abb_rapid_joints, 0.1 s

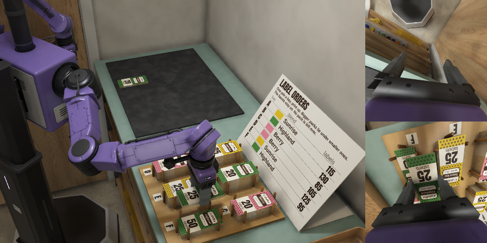R joints 105 138 102 84 -48 -143 34, 24 -742 960, 1 1 -100, 57 82 1, 57. L joints 168 16 31 141 -19 -48 51, 310 130 935, 0 0 -100, 26 97 0, 94. Torso joints 692. Base. Camera -640 -1158 1831, 64 46 -62, 58 -81 0
T_ROB_R: MoveAbsJ [105.5,138.3,101.5,84.2,-47.5,-143.1,33.6], vmax, fine, tool0;
T_ROB_R: g_MoveTo 56.8;
T_ROB_L: MoveAbsJ [167.7,16.4,30.7,140.7,-18.9,-48.1,50.9], vmax, fine, tool0;
T_ROB_L: g_MoveTo 94.0;
Set_torso [692.3];
Set_base [0.0,0.0,0.0];

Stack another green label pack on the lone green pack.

T_ROB_R: MoveAbsJ [108.2,137.1,102.8,75.8,-53.9,-143.2,24.7], vmax, fine, tool0;
T_ROB_R: g_MoveTo 47.0;
T_ROB_L: MoveAbsJ [167.7,16.4,30.7,140.6,-18.9,-48.1,50.9], vmax, fine, tool0;
Set_base [0.0,0.1,0.0];
